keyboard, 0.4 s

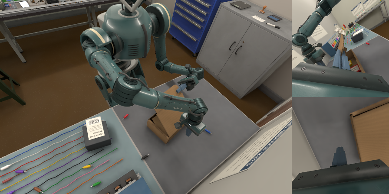R 278 706 320, 11 99 -10, -61 14 78, 0. L 230 633 535, -71 0 -70, -44 78 45, 2. Base. Camera 813, 7 79 60, 100 -9 0

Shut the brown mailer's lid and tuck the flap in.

R> d33 f61 w63 i1 q5 j3 L> x2
